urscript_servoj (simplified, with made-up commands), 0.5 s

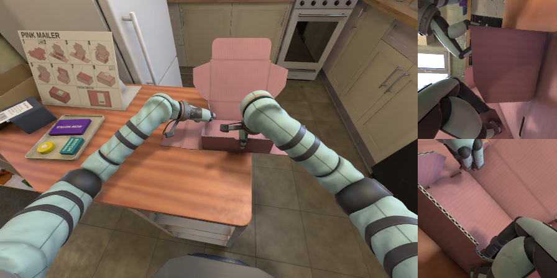R joints 65 24 -39 101 83 -134 107, 530 -38 833, -21 0 -98, 98 3 -21, 0, tips 13 20 103, 16 29 100, 4 31 100. L joints 51 37 -25 94 89 -61 -52, 622 88 842, 62 -20 -76, 6 98 -21, 0, tips 11 -29 104, 15 -41 104, 4 -40 105. Torso joints 158. Base. Head 9 38. Camera 197 14 1264, 61 12 -78, 14 -99 -3
right: servoj([1.1386, 0.4204, -0.6740, 1.7639, 1.4480, -2.3339, 1.8728])
right: rq_move(255)
right: set_thumb([0.013, 0.020, 0.103])
right: set_index([0.016, 0.029, 0.100])
right: set_middle([0.004, 0.031, 0.100])
left: servoj([0.8912, 0.6522, -0.4359, 1.6356, 1.5471, -1.0624, -0.9056])
left: rq_move(255)
left: set_thumb([0.011, -0.029, 0.104])
left: set_index([0.015, -0.041, 0.104])
left: set_middle([0.004, -0.040, 0.105])
set_torso([0.158])
set_base([0.000, 0.000, 0.0000])
set_head([0.1493, 0.6631])

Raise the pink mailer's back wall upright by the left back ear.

right: servoj([1.1276, 0.4176, -0.6779, 1.7600, 1.4205, -2.3156, 1.8564])
right: set_thumb([0.017, 0.053, 0.090])
right: set_index([0.014, 0.018, 0.092])
right: set_middle([0.005, 0.027, 0.098])
left: servoj([0.9945, 0.6526, -0.4536, 1.5231, 1.6523, -1.1876, -0.7606])
left: set_thumb([0.021, -0.047, 0.098])
left: set_index([0.017, -0.031, 0.101])
left: set_middle([0.004, -0.035, 0.102])
set_torso([0.156])
set_base([0.000, 0.000, -0.0001])
